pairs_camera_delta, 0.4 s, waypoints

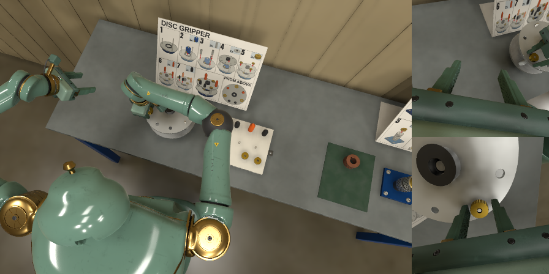R -220 -102 1085, 0 27 96, -27 92 -26, 38. L -423 -191 986, 46 -22 86, 69 70 -19, 66. Base. Camera 2007, 1 -28 -96

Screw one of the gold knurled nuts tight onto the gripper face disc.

R: position x=+0 y=-1 z=+0 rotation rx=-0.1 ry=-13.8 rz=-48.2 | L: position x=+0 y=+0 z=+0 | base forward=+0 left=+0 turn_left=+0.0
